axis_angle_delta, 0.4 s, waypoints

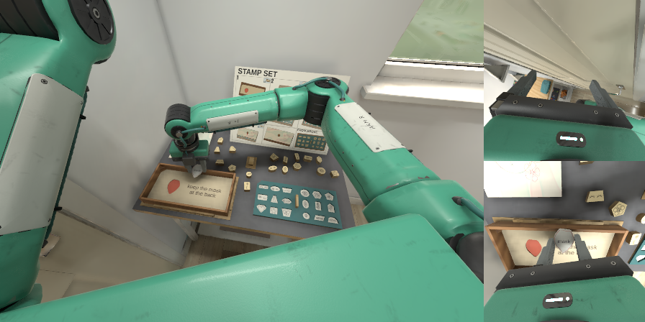R 507 63 66, -1 0 -100, -16 -99 0, 40. L 237 295 767, -38 76 -52, 68 -15 -72, 110. Base. Head -12 52. Camera 129 -16 565, 60 -13 -79, -21 -98 0

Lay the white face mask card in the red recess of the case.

right position: -1.6 9.1 -1.0; rotation: 0.85 0.21 0.48 0.3; gripper: 3.8
left position: 0.0 0.2 0.0; rotation: -0.61 0.79 0.03 0.4
base: 0.0 0.0 0.0
